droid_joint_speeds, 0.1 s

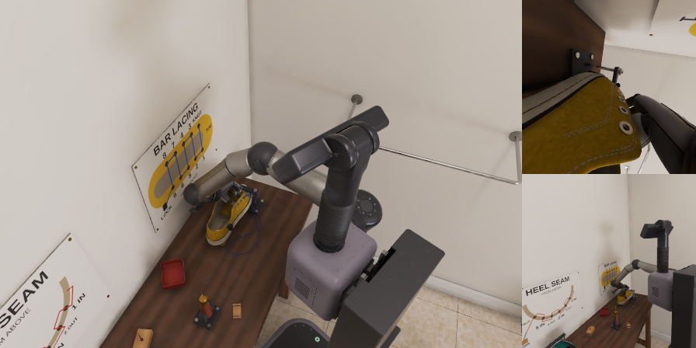R joints 111 -14 22 70 120 93 -88, 472 -111 90, -59 -45 -67, 57 -82 4, 4, tips 15 27 90, 15 52 92, 5 37 62, -8 34 56. Torso joints 745. Base. Camera -161 426 1098, 48 -49 -73, -71 -71 0

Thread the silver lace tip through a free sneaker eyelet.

[0.00, 0.04, 0.03, 0.08, -0.04, -0.01, 0.07, 1.00, 0.000, 0.026, 0.000, 0.005, -0.025, 0.000, 0.000, 0.000, 0.000, 0.000, 0.000, 0.000, 0.003, 0.000, 0.000, 0.00]
